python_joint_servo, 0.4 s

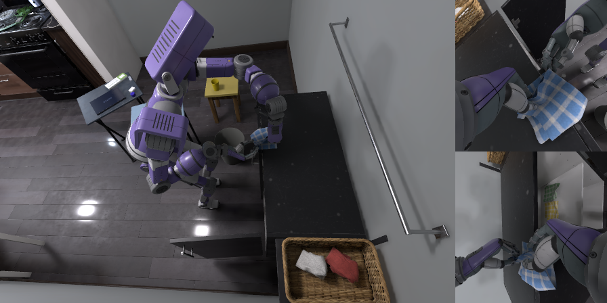R joints 2 13 -29 134 -40 -40 166, 412 -58 840, 82 57 8, 47 -58 -67, 28, tips 15 25 124, 21 68 126, 4 69 126, -12 69 122. L joints 108 16 -86 83 -98 78 156, 501 -13 832, 0 43 -90, 0 90 43, 0, tips 14 -38 125, 17 -52 126, 3 -47 126, -12 -47 122. Torso joints 369. Base. Camera 439 -645 1750, -15 52 -84, 99 4 -15
right.servo_j([0.043, 0.222, -0.510, 2.331, -0.701, -0.707, 2.897])
right.gripper.move(0.028)
right.move_thumb(0.015, 0.025, 0.124)
right.move_index(0.021, 0.068, 0.126)
right.move_middle(0.004, 0.069, 0.126)
right.move_ring(-0.012, 0.069, 0.122)
left.servo_j([1.882, 0.283, -1.500, 1.456, -1.705, 1.365, 2.725])
left.gripper.move(0.000)
left.move_thumb(0.014, -0.038, 0.125)
left.move_index(0.017, -0.052, 0.126)
left.move_middle(0.003, -0.047, 0.126)
left.move_ring(-0.012, -0.047, 0.122)
torso.move(0.369)
base.move(0.000, 0.000, 0.000)

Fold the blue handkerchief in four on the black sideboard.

right.servo_j([-0.041, 0.222, -0.393, 2.359, -0.636, -0.592, 2.750])
right.move_thumb(0.015, 0.024, 0.124)
right.move_index(0.020, 0.069, 0.125)
left.servo_j([1.880, 0.282, -1.501, 1.455, -1.706, 1.364, 2.725])
left.move_thumb(0.017, -0.063, 0.115)
left.move_index(0.019, -0.036, 0.120)
left.move_middle(0.004, -0.041, 0.122)
torso.move(0.370)
